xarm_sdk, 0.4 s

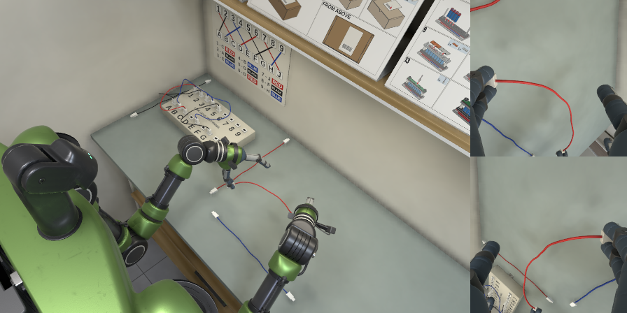R 604 -82 132, 43 25 -87, -75 -43 -50, 119, tips 0 -67 146, 12 69 147, -12 69 147. L 602 164 132, 44 -25 -86, 74 -43 51, 118, tips 0 66 146, 12 -69 146, -12 -69 146. Base. Camera 5 -455 1218, 43 49 -76, 75 -66 0
right.set_servo_cartesian([604.0, -81.9, 132.1, -150.1, 0.1, -59.9])
right.set_gripper_position(805)
right.move_thumb(0.0, -67.2, 146.0)
right.move_index(11.5, 69.5, 146.7)
right.move_middle(-11.5, 69.2, 146.6)
left.set_servo_cartesian([602.0, 163.7, 132.1, 149.5, 0.0, 59.8])
left.set_gripper_position(796)
left.move_thumb(0.0, 66.4, 145.6)
left.move_index(11.5, -68.9, 146.3)
left.move_middle(-11.5, -68.7, 146.2)
base.move(0.0, 0.0, 0.0)

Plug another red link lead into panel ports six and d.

right.set_servo_cartesian([602.7, -82.2, 134.2, -150.0, 0.1, -59.9])
right.set_gripper_position(599)
right.move_thumb(0.0, -44.6, 149.1)
right.move_index(11.5, 50.2, 150.0)
right.move_middle(-11.5, 49.6, 150.2)
left.set_servo_cartesian([600.5, 165.2, 134.7, 149.5, 0.0, 59.8])
left.set_gripper_position(304)
left.move_thumb(0.0, 25.2, 147.4)
left.move_index(11.5, -34.5, 150.2)
left.move_middle(-11.5, -34.4, 150.1)
